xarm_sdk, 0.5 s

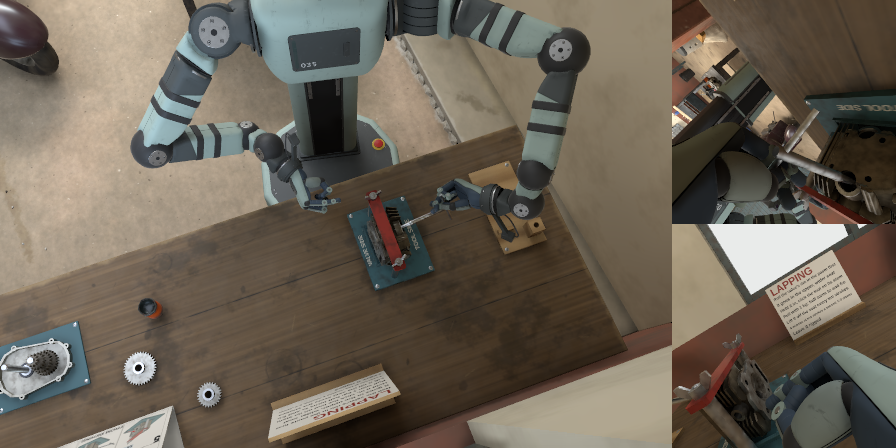R 379 -14 100, 28 94 -17, 96 -29 -1, 0, tips 17 37 67, 15 40 104, 5 37 62, -8 34 55. L 441 194 140, 19 -94 -28, 89 4 46, 0, tips 12 -52 97, 18 -35 103, 4 -24 94, -9 -37 46. Base. Camera 834 -45 1335, -31 2 -95, 13 99 -2
right.set_servo_cartesian([379.1, -14.1, 100.3, -175.1, -80.2, 68.5])
right.set_gripper_position(0)
right.move_thumb(17.4, 37.2, 67.3)
right.move_index(14.7, 40.1, 104.2)
right.move_middle(5.1, 36.8, 62.1)
right.move_ring(-8.1, 34.1, 55.3)
left.set_servo_cartesian([441.4, 194.4, 140.5, 121.1, 57.8, 38.4])
left.set_gripper_position(0)
left.move_thumb(12.4, -52.2, 97.2)
left.move_index(18.3, -35.4, 102.6)
left.move_middle(3.5, -24.0, 94.3)
left.move_ring(-8.6, -36.8, 46.4)
base.move(0.0, 0.0, 0.0)

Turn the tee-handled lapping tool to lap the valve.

right.set_servo_cartesian([377.5, -14.3, 100.8, -175.4, -80.2, 68.8])
right.move_thumb(17.8, 37.0, 67.5)
right.move_index(14.9, 39.5, 104.0)
right.move_middle(5.2, 36.8, 62.0)
right.move_ring(-8.1, 34.1, 55.2)
left.set_servo_cartesian([426.2, 202.5, 120.9, 106.4, -6.2, 9.6])
left.move_thumb(18.4, -71.3, 82.6)
left.move_index(14.1, -21.2, 94.0)
left.move_middle(3.3, -23.4, 93.8)
left.move_ring(-8.5, -36.3, 46.7)
base.move(-0.2, 0.0, 0.0)
